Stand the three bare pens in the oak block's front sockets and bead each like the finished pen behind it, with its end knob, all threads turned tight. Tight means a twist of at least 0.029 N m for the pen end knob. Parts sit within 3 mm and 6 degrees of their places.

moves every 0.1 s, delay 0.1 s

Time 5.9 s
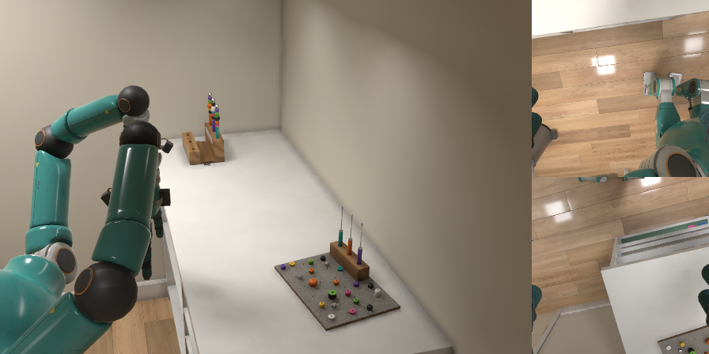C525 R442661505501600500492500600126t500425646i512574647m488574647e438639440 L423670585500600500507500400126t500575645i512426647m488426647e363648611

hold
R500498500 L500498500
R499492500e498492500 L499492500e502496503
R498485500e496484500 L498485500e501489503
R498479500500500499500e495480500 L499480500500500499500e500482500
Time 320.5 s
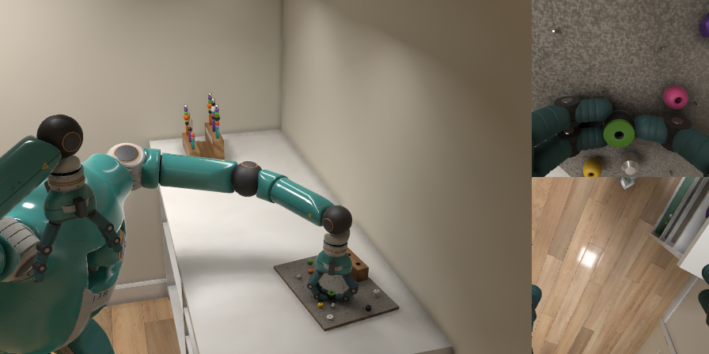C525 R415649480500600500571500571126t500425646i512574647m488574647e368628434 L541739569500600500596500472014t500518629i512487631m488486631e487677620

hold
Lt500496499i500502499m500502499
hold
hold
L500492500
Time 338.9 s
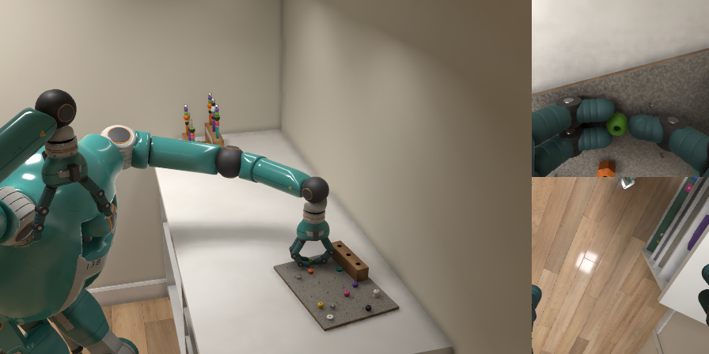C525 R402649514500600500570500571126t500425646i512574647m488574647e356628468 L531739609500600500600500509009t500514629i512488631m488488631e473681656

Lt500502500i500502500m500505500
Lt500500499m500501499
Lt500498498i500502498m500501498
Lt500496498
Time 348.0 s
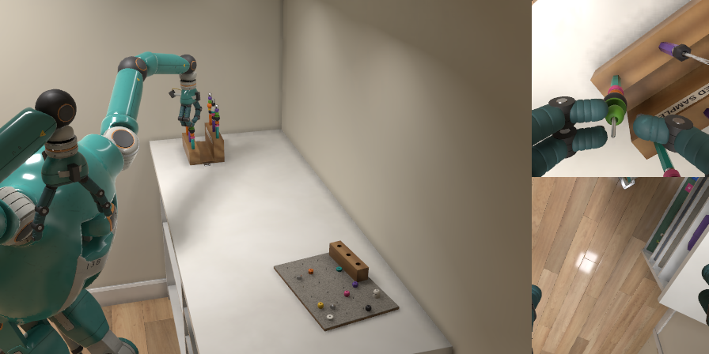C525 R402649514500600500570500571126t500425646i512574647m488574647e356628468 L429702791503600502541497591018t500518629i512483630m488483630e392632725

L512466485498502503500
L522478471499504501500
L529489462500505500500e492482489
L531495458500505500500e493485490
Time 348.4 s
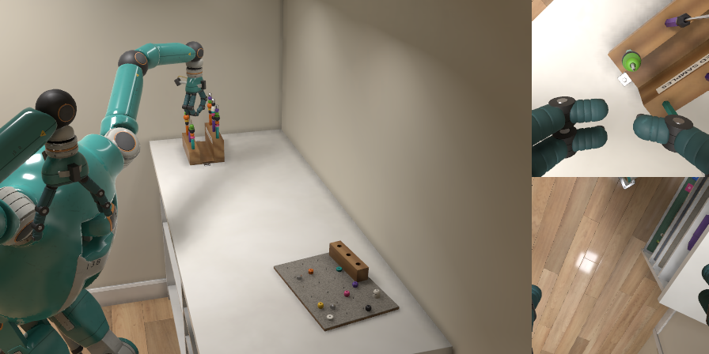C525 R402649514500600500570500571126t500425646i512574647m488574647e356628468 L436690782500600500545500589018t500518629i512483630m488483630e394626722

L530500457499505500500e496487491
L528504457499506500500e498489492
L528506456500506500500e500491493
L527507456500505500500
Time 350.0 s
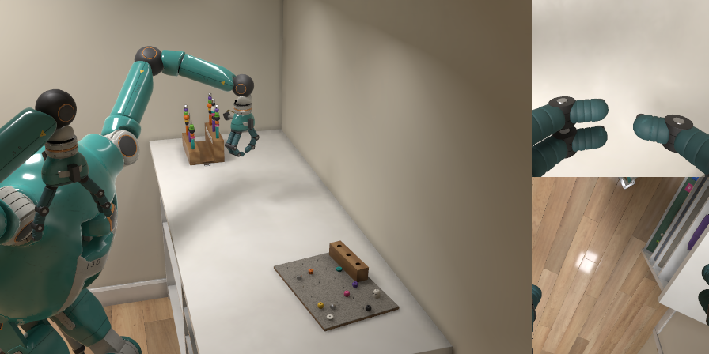C525 R402649514500600500570500571126t500425646i512574647m488574647e356628468 L480700712499600500569501572018t500518629i512483630m488483630e408622717

L501500499500500499500
hold
hold
B501499500
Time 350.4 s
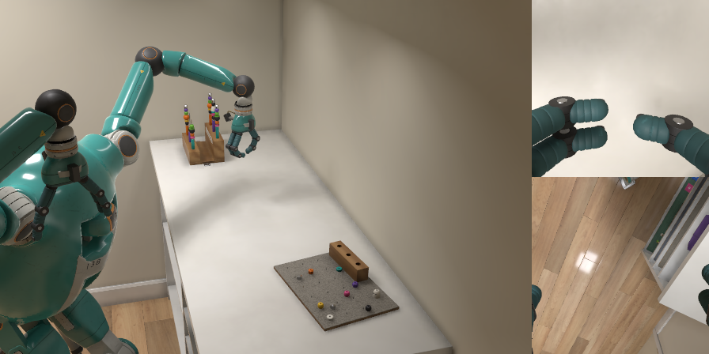C525 R402649514500600500570500571126t500425646i512574647m488574647e356628468 L480700711500600500569500572018t500518629i512483630m488483630e408622717

B504495500
B508489500
B513483500
B517478500
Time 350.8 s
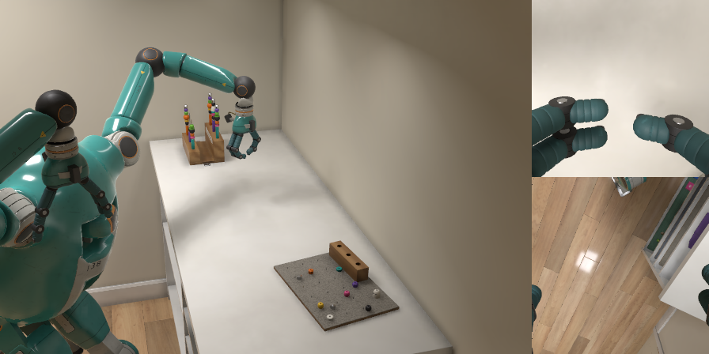C525 R403649511500600500570500571126t500425646i512574647m488574647e357628466 L481701708500600499569500572018t500518629i512483630m488483630e409622714

B520474500
B522471500
B524468500
B526466500
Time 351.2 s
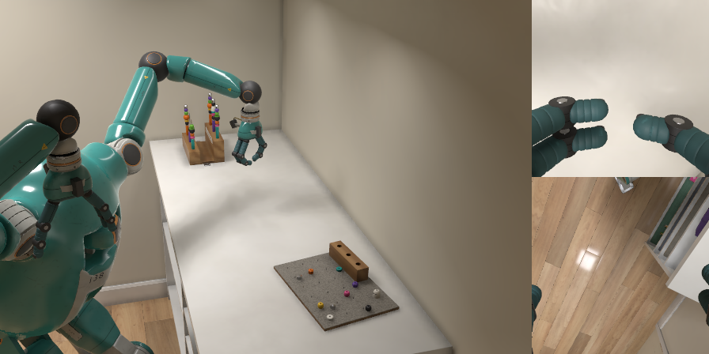C525 R409649497500600500570500571126t500425646i512574647m488574647e362628453 L487700694500600500569500572018t500518629i512483630m488483630e414622701

B528464500
B528464500
B527465500
B525467500
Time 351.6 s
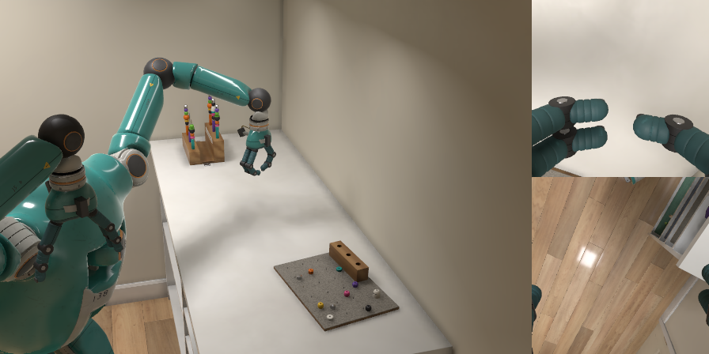C525 R416649478500600500570500571126t500425646i512574647m488574647e369628434 L494700675500600500569500572018t500518629i512483630m488483630e421622683

B523470500
B521473500
L500500501 B518477500
B514481500
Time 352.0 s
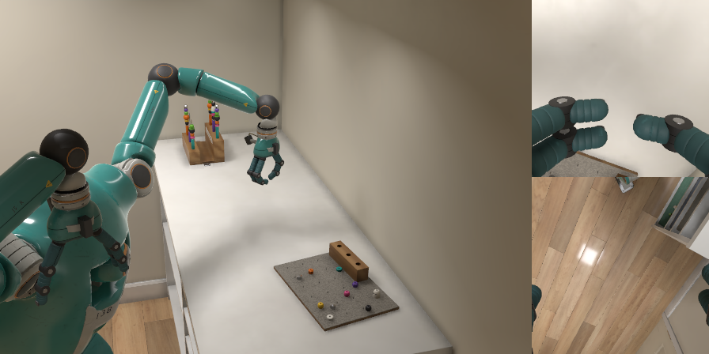C525 R422649462500600500570500571126t500425646i512574647m488574647e375628419 L500700660500600500569500572018t500518629i512483630m488483630e427622667

B510487500
B506493500
hold
hold
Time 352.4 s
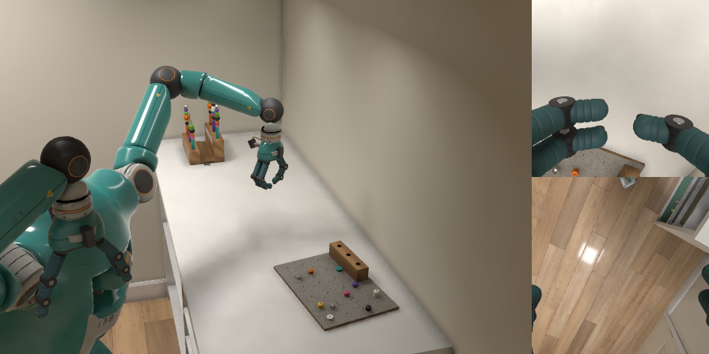C525 R424649456500600500570500571126t500425646i512574647m488574647e378628411 L502700654500600500569500572018t500518629i512483630m488483630e430622660

hold
hold
hold
hold
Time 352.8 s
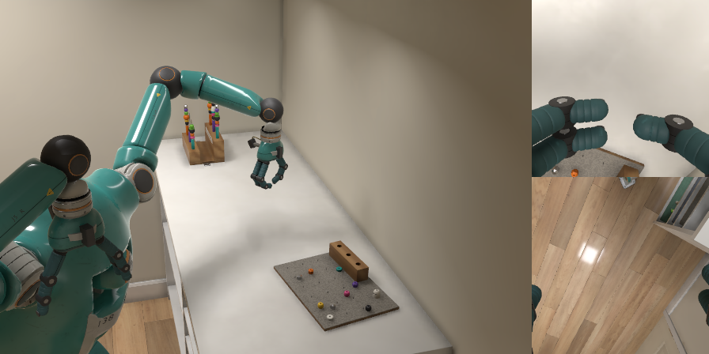C525 R424649457500600500570500571126t500425646i512574647m488574647e378628411 L502700655500600500569500572018t500518629i512483630m488483630e430622660

hold
L506503492500502500500
L514506482500504500500
L521510472500506500500
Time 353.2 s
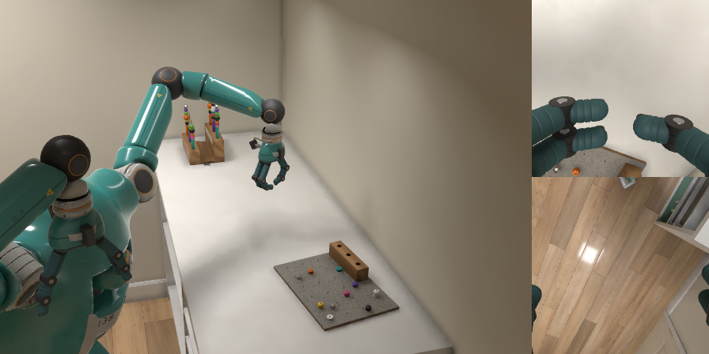C525 R424649457500600500570500571126t500425646i512574647m488574647e378628411 L504701652500600500571500571018t500518629i512483630m488483630e431623660

L526512466500507500500
L528513463500508500500
L529514462500508500500
L530515462500508500500e546576503
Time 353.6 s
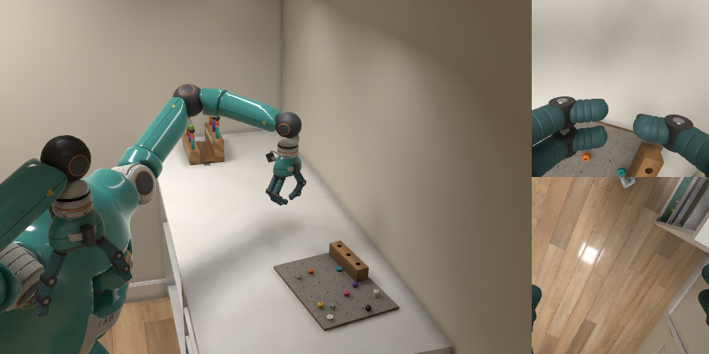C525 R424649457500600500570500571126t500425646i512574647m488574647e378628411 L515706637500600500579500562018t500518629i512483630m488483630e444636663

L531516460499508500500
L532515458500509500500
L531515457500509500500
L531514457500509500500
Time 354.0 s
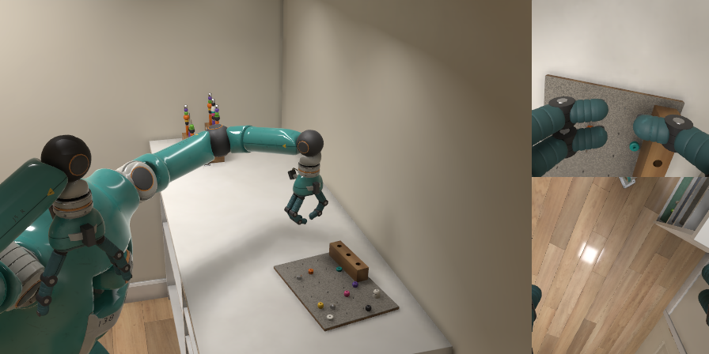C525 R424649457500600500570500571126t500425646i512574647m488574647e378628411 L529712620500600500586500551018t500518629i512483630m488483630e464665660

L531515458500510500500
L531515458500510500500
L530515458500509500500
L531515458500509499500
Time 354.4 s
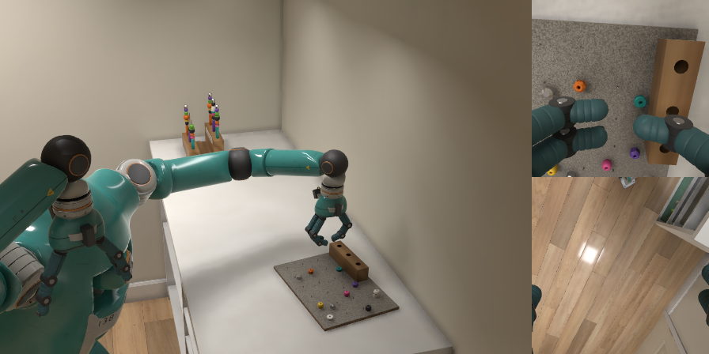C525 R424649457500600500570500571126t500425646i512574647m488574647e378628411 L543718601499600500592501538018t500518629i512483630m488483630e480676643

L530515459500509499500
L526519465500507500500
L521524472500506500500
L512524484500504499500
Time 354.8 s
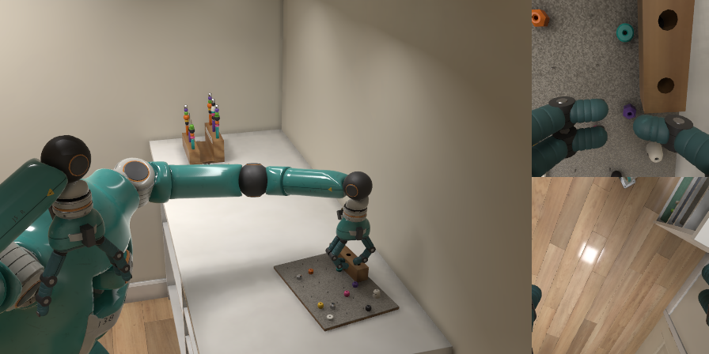C525 R424649457500600500570500571126t500425646i512574647m488574647e378628411 L556726585499600500596501527018t500518629i512483630m488483630e491679622

L505520494
L501512500
L500504500
hold
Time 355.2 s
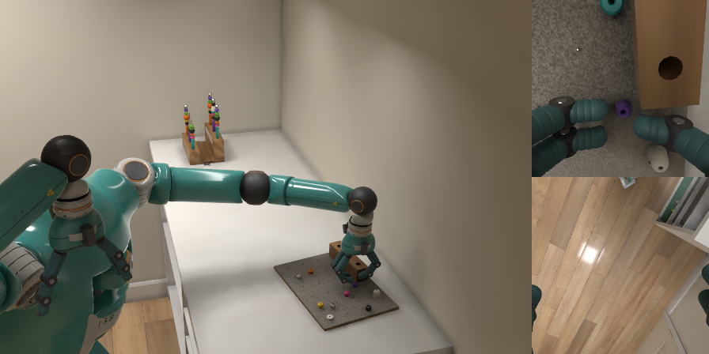C525 R424649457500600500570500571126t500425646i512574647m488574647e378628411 L558733582500600500597500524018t500518629i512483630m488483630e492682616

hold
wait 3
L500500501
hold
hold
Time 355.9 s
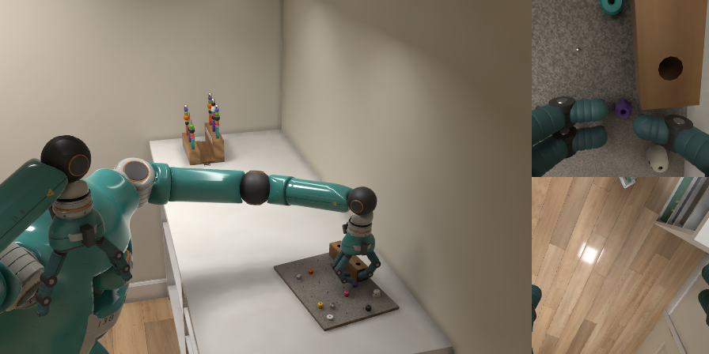C525 R424649457500600500570500571126t500425646i512574647m488574647e378628411 L558733582500600500597500525018t500518629i512483630m488483630e492682616

hold
L502506500
L504512501
L503515501
L501514500
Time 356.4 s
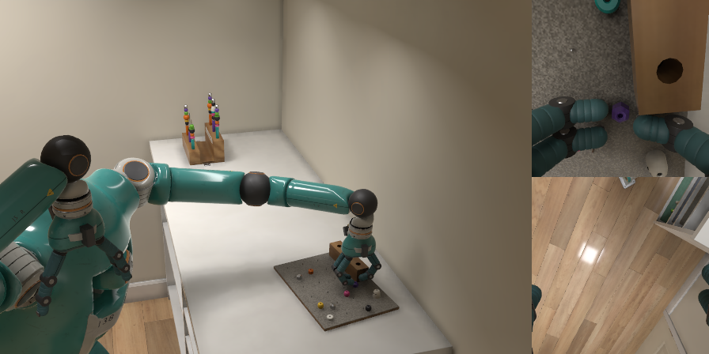C525 R424649457500600500570500571126t500425646i512574647m488574647e378628411 L559735582500600500597500525018t500518629i512483630m488483630e492682615

L500509500
hold
Lt500496501i500504501m500504501
hold
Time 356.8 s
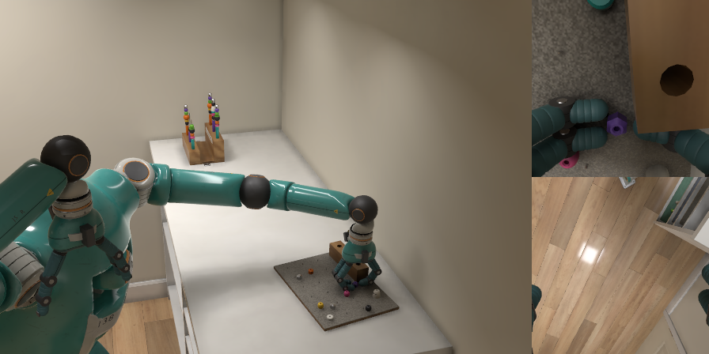C525 R424649457500600500570500571126t500425646i512574647m488574647e378628411 L559739582500600500597500524018t500518629i512483630m488483630e492684615

Lt500496500i500505500m500505500
Lt500496500i500505500m500505500
Li500505500m500505500
Lt500497500i500505500m500505500
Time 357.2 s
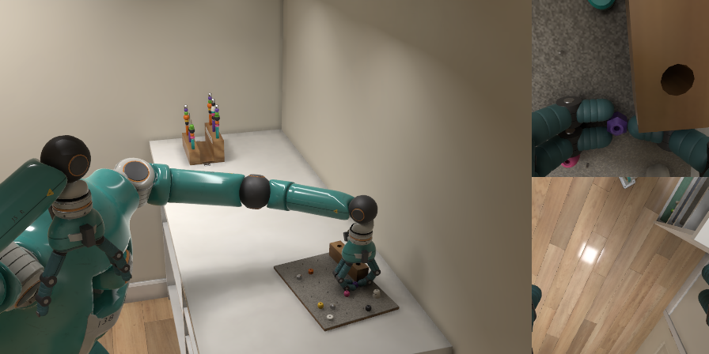C525 R424649457500600500570500571126t500425646i512574647m488574647e378628411 L559739582500600500597500524009t500514629i512488631m488487631e492684615

Lt500501499i500501499m500501499
Lt500499498i500501498m500501498
Lt500498498i500502498m500502498
Lt500497499
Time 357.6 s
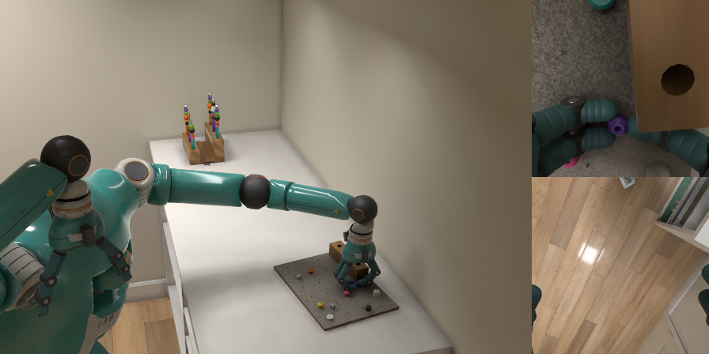C525 R424649457500600500570500571126t500425646i512574647m488574647e378628411 L559739582500600500597500524007t500514629i512490630m488489630e492684615

hold
hold
L500491500
L500479500
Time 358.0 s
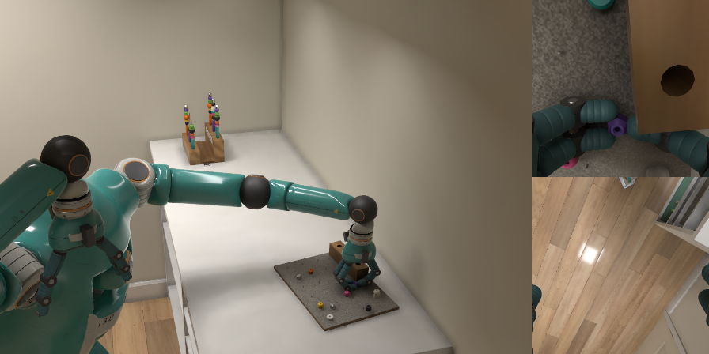C525 R424649457500600500570500571126t500425646i512574647m488574647e378628411 L559739582500600500597500524006t500513629i512490630m488489630e492684615

L500466500
L498459502
L493457512499499500500
L486460524499497500500
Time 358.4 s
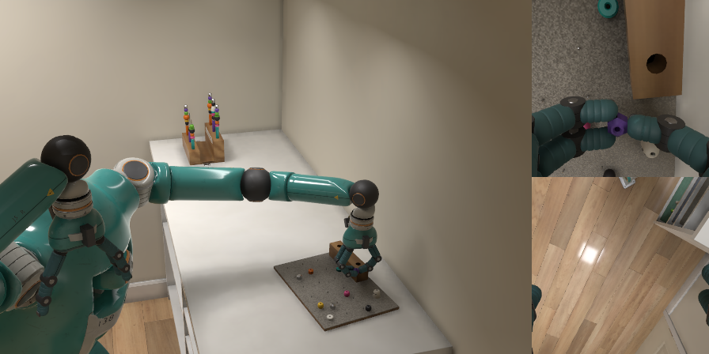C525 R424649457500600500570500571126t500425646i512574647m488574647e378628411 L559726583500600500597500524006t500513629i512490630m488489630e492678616

L479468535500495500500e487483541
L475475540500495501500e480479547
L474478543500495501500e478480545
L474480542500494501500e475484541
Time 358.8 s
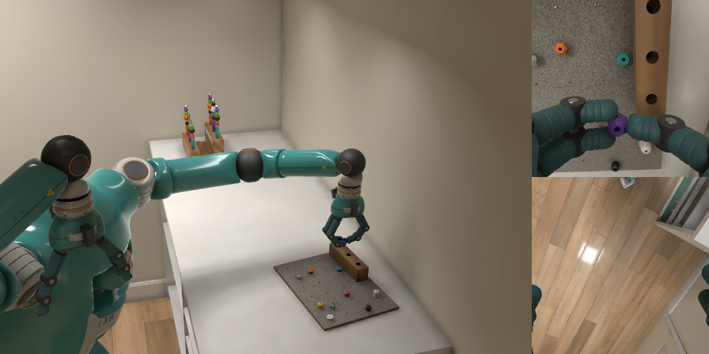C525 R424649457500600500570500571126t500425646i512574647m488574647e378628411 L550711596501600500595500530006t500513629i512490630m488489630e487670633

L473482542500494500500
L473483543500495500500
L473489545500495501500
L472495545500494501500
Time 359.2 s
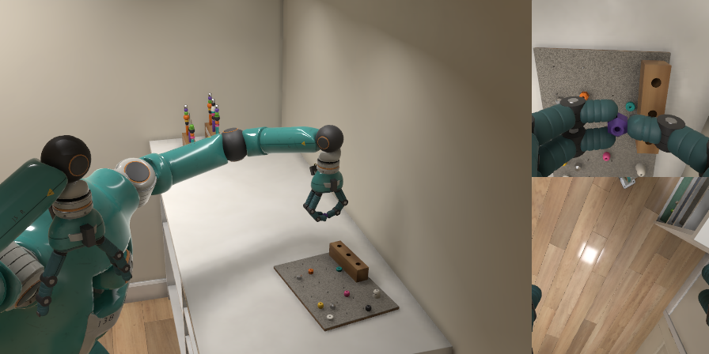C525 R424649457500600500570500571126t500425646i512574647m488574647e378628411 L538703615500600500592500538006t500513629i512490630m488489630e474663650

L472502545500494500500
L472506545500495500500
L473510545500495500500
L474511544500495500500
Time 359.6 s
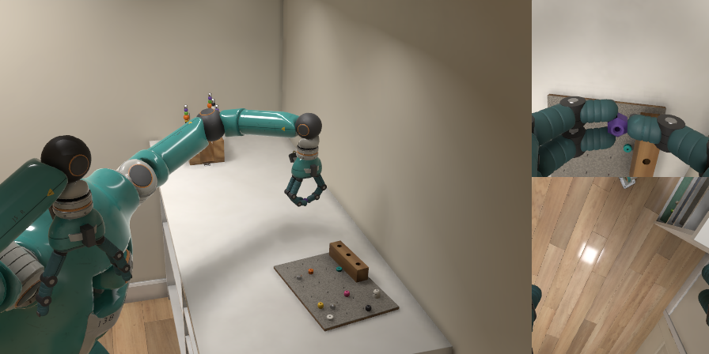C525 R424649457500600500570500571126t500425646i512574647m488574647e378628411 L526704635500600500589500546006t500513629i512490630m488489630e457652663

L475510540500495500500
L478509536500495500500
L483507528
L488505519500498500500
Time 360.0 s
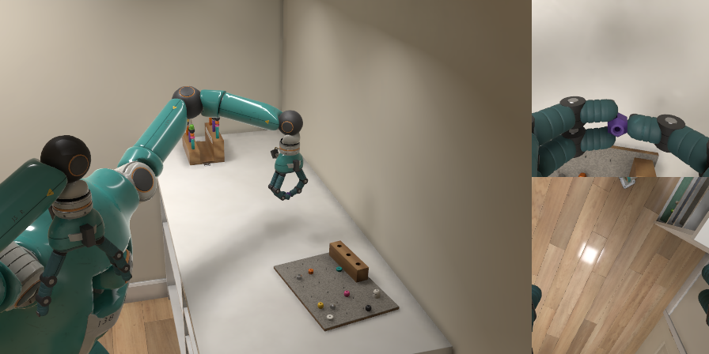C525 R424649457500600500570500571126t500425646i512574647m488574647e378628411 L514709653500600499585500553006t500513629i512490630m488489630e442637665

L495502509
hold
L500500500
hold
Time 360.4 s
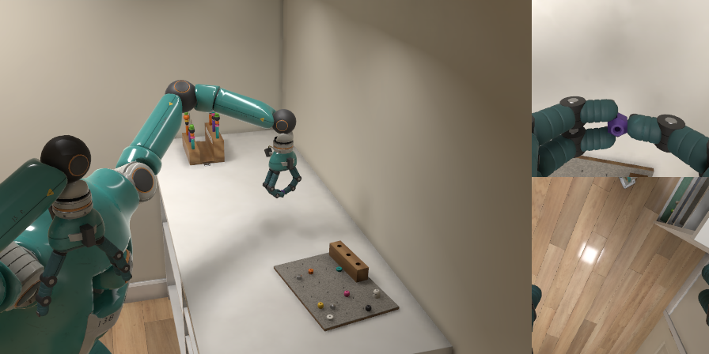C525 R424649457500600500570500571126t500425646i512574647m488574647e378628411 L511710658500600499584501555006t500513629i512490630m488489630e439634664

hold
B498503500
B494508500
B489513500
B485518500
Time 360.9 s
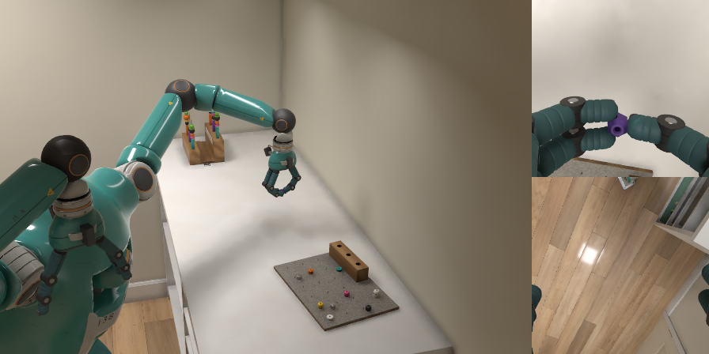C525 R423650459500600500570500571126t500425646i512574647m488574647e377628413 L510710660500600500584500555006t500513629i512490630m488489630e438634666

B482523500
B479528500
B477531500
B475533500
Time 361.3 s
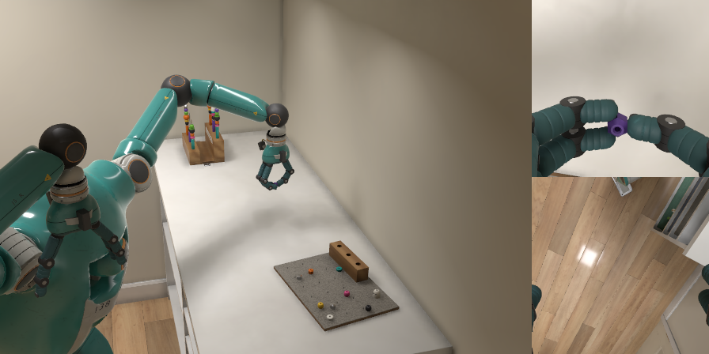C525 R418649472500600500570500571126t500425646i512574647m488574647e373628424 L505710673500600500584500555006t500513629i512490630m488489630e434634677

B473535499
B472536499
B472536500
B473535500
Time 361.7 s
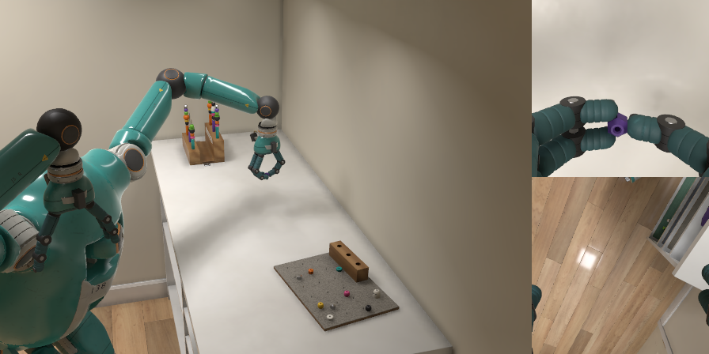C525 R411649490500600500571500571126t500425646i512574647m488574647e366628442 L498710691500600499584500555006t500513629i512490630m488489630e427634695

B474533500
B476531500
B478528500
B481524500
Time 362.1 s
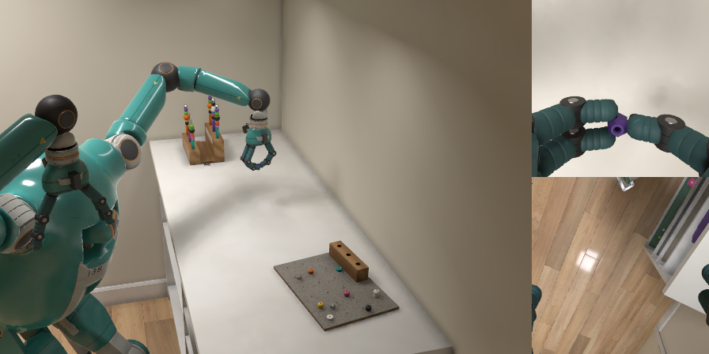C525 R404649507500600500571500571126t500425646i512574647m488574647e359628460 L492710708500600499584500555006t500513629i512490630m488489630e420634713

B485520500
B489515500
B493510500
hold
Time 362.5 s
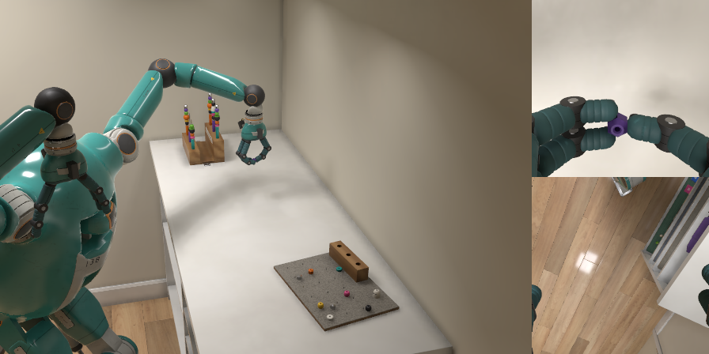C525 R401649517500600500571500571126t500425646i512574647m488574647e355628471 L488710718500600499584501555006t500513629i512490630m488489630e416634724

hold
hold
hold
hold
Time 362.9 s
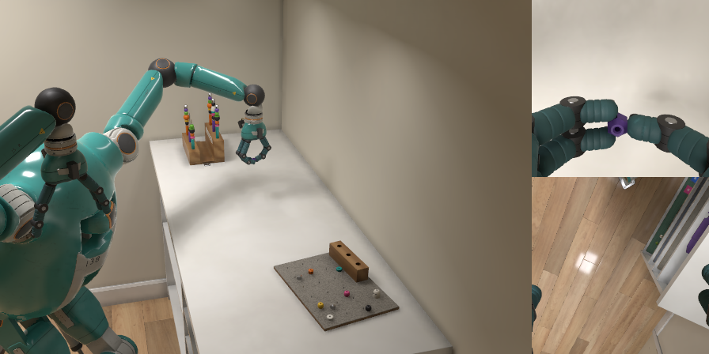C525 R401649517500600500571500571126t500425646i512574647m488574647e355628472 L488710718500600499584500555006t500513629i512490630m488489630e416634725

L493498509500498500500
L484496518500496500500
L476493528500494500500
L470492536500492500500
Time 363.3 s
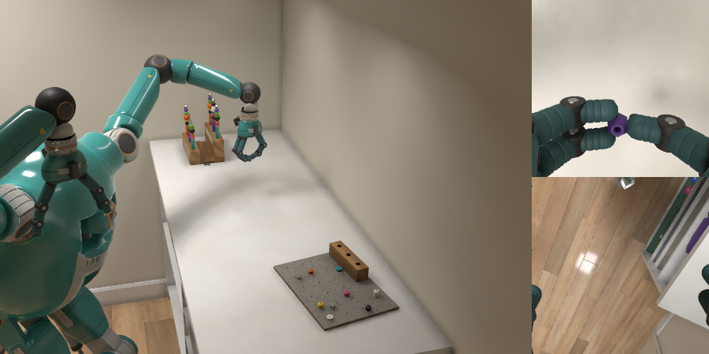C525 R401649517500600500571500571126t500425646i512574647m488574647e355628472 L484709723500600499581501558006t500513629i512490630m488489630e413630724

L466491540500490500500
L465491541500490500500
L465491542500490500500
L464491543500490501500
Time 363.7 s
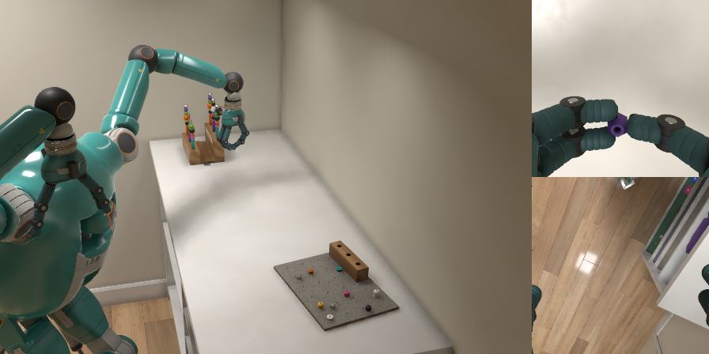C525 R401649517500600500571500571126t500425646i512574647m488574647e355628472 L469705741500600499572501570006t500513629i512490630m488489630e402622721

L464491542500491501500e482497500
L465491542500491501500e483500502
L464492542500490500500
L464491542500490500500
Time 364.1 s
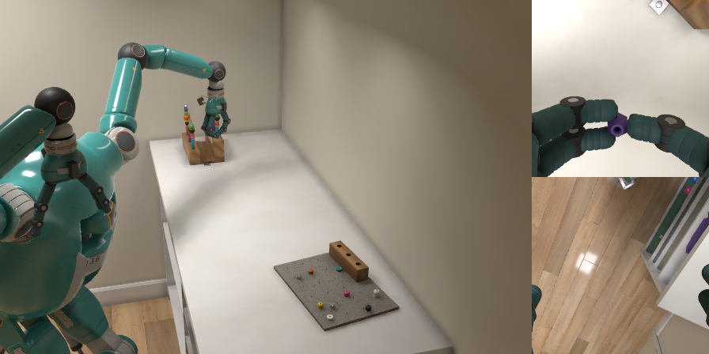C525 R401649517500600500571500571126t500425646i512574647m488574647e355628472 L453701759500600498561502579006t500513629i512490630m488489630e394620721

L464491542500490501500
L465491542500490501500
L467492539500491501500
L471493534500492500500
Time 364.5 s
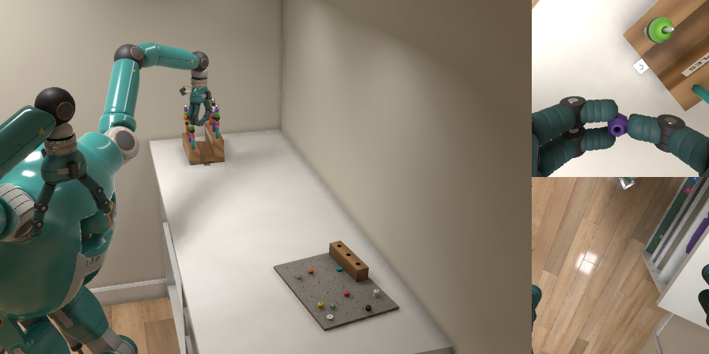C525 R401649517500600500571500571126t500425646i512574647m488574647e355628472 L437697778499600498548502588006t500513629i512490630m488489630e391622722

L478495526501494500500
L485497518501496501500
L493498508
L498499502
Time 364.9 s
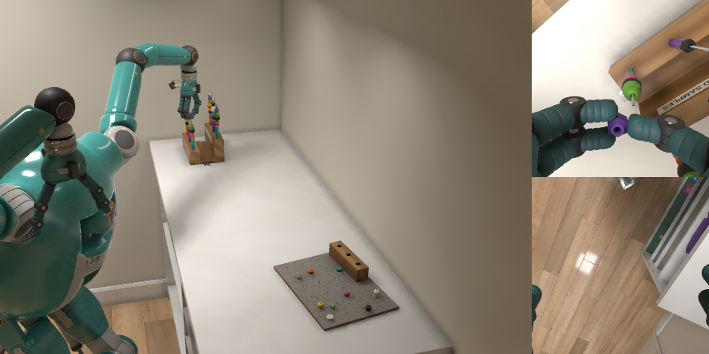C525 R401649517500600500571500571126t500425646i512574647m488574647e355628472 L428695788499600498541502591006t500513629i512490630m488489630e392625725

L500500500
hold
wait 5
L501501503
L501501506
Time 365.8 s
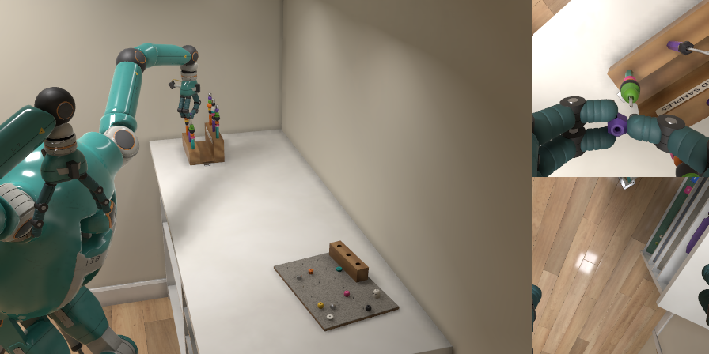C525 R401649517500600500571500571126t500425646i512574647m488574647e355628472 L428695788499600498541502591006t500513629i512490630m488489630e392625725

L501502506501500499500
L500503505
L500505503
L500506501
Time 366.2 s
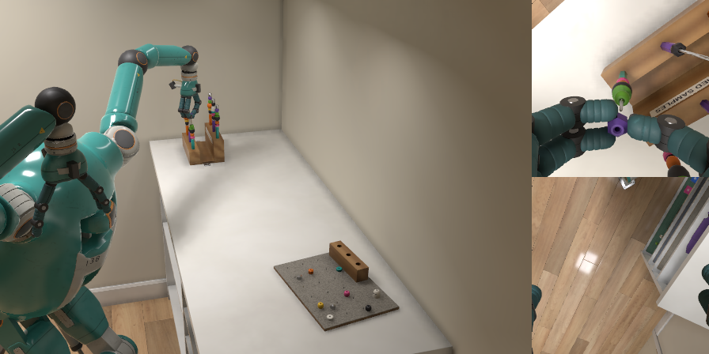C525 R401649517500600500571500571126t500425646i512574647m488574647e355628472 L428696790499600499541501591006t500513629i512490630m488489630e393627726

L500506500
L500506500
L500506500
L500506500
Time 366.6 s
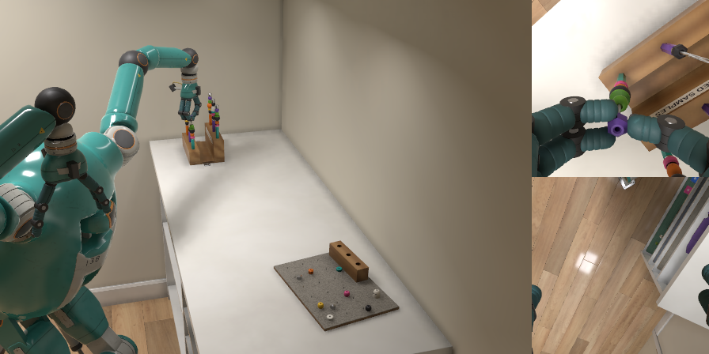C525 R401649517500600500571500571126t500425646i512574647m488574647e355628472 L428699791499600499541501591006t500513629i512490630m488489630e393628726

L500504500
hold
hold
L500506500
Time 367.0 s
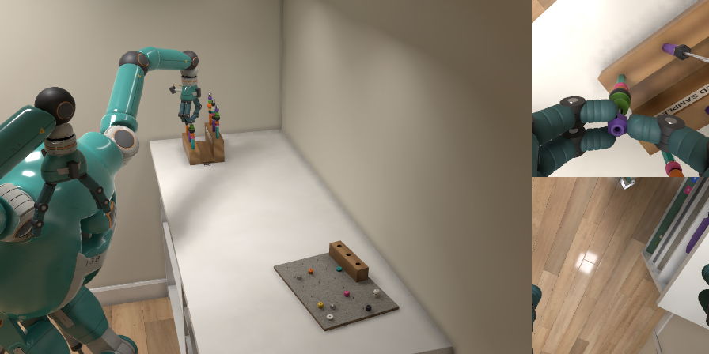C525 R401649517500600500571500571126t500425646i512574647m488574647e355628472 L428701790499600499541501591006t500513629i512490630m488489630e393628726

L500512501
L501509501
L500503500
hold
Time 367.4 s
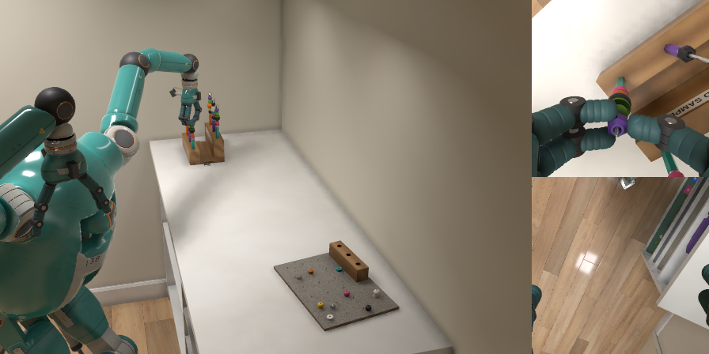C525 R401649517500600500571500571126t500425646i512574647m488574647e355628472 L428704791499600499541501591006t500513629i512490630m488489630e394629727

hold
hold
Li500502500m500501500
Lt500499500i500501500
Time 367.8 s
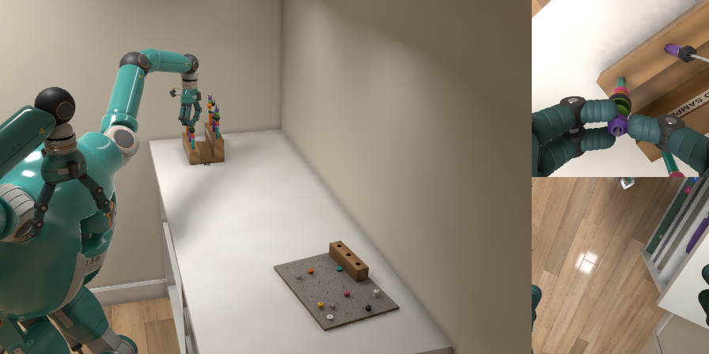C525 R401649517500600500571500571126t500425646i512574647m488574647e355628472 L428704791499600499541501591006t500513629i512490630m488489630e393629727

Lt500501500i500499500m500499500
Lt500502500i500498500m500498500
Lt500504500i500496500m500496500
Lt500504500i500496500m500496500
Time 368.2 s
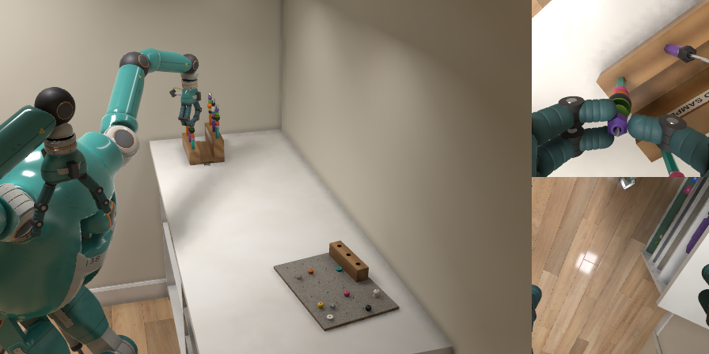C525 R401649517500600500571500571126t500425646i512574647m488574647e355628472 L428704791499600499541501591009t500514629i512489630m488488630e393629727

Li500496500
Li500497500m500498500
hold
Lm500499500
Li500499500
Lt500500501
L500498500
